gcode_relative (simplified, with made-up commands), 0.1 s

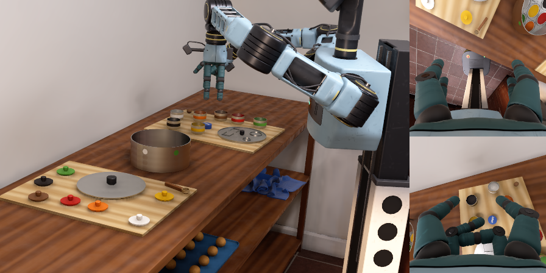R 420 -665 1009, 65 -29 -70, -55 -82 -16, 61, tips 19 -38 131, 19 39 131, -19 -20 84, -19 5 118. L 410 -20 1107, 0 0 -100, 0 -100 0, 112, tips 19 66 131, 19 -66 131, -19 -66 131, -19 66 131. Base. Camera 480 1755 1536, -3 -95 -30, -100 1 6

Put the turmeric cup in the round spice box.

T1 G91 G1 X1.5 Y8.0 Z-13.8 A4.1 B5.0 C-2.6 S61.0
T2 G91 G1 X0.3 Y-0.1 Z-0.1
